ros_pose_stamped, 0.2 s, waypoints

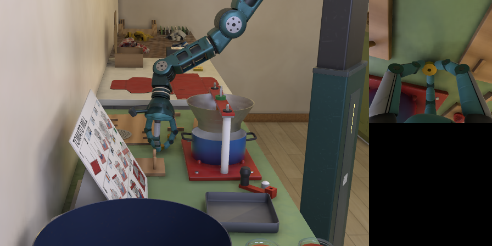R 347 335 781, 0 0 -100, 40 -91 0, 24, tips 0 -22 152, 16 9 151, -17 10 151. Base. Camera -557 1666 1356, 50 -82 -30, -85 -53 2
pose: {position: {x: 0.3471, y: 0.3353, z: 0.7810}, orientation: {x: -0.978, y: -0.206, z: 0.001, w: 0.002}}
gripper: {position: 0.0236}
thumb: {thumb_x: 0.0000, thumb_y: -0.0220, thumb_z: 0.1517}
index: {index_x: 0.0164, index_y: 0.0094, index_z: 0.1510}
middle: {middle_x: -0.0169, middle_y: 0.0097, middle_z: 0.1511}
base: {forward: 0.0000, left: 0.0000, turn_left: 0.000}

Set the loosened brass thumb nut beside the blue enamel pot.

pose: {position: {x: 0.3468, y: 0.3350, z: 0.7742}, orientation: {x: -0.979, y: -0.206, z: 0.002, w: 0.002}}
gripper: {position: 0.0097}
thumb: {thumb_x: 0.0000, thumb_y: -0.0050, thumb_z: 0.1437}
index: {index_x: 0.0054, index_y: -0.0035, index_z: 0.1435}
middle: {middle_x: -0.0054, middle_y: -0.0042, middle_z: 0.1436}
